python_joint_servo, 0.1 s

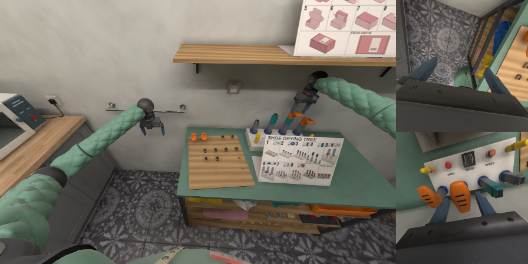R joints 77 53 -78 63 -96 89 9, 920 -601 1106, -4 2 -100, 0 100 2, 61. L joints 39 45 -41 102 58 -103 41, 760 328 1006, 0 0 -100, 6 -100 0, 110. Torso joints 874. Base. Camera 149 3 1636, 71 5 -70, 6 -100 0
right.servo_j([1.342, 0.923, -1.366, 1.104, -1.677, 1.558, 0.165])
right.gripper.move(0.061)
left.servo_j([0.675, 0.784, -0.713, 1.781, 1.008, -1.791, 0.723])
left.gripper.move(0.110)
torso.move(0.874)
base.move(0.000, 0.000, 0.000)

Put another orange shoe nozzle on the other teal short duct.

right.servo_j([1.373, 0.942, -1.356, 1.184, -1.671, 1.604, 0.226])
left.servo_j([0.675, 0.785, -0.713, 1.782, 1.009, -1.791, 0.723])
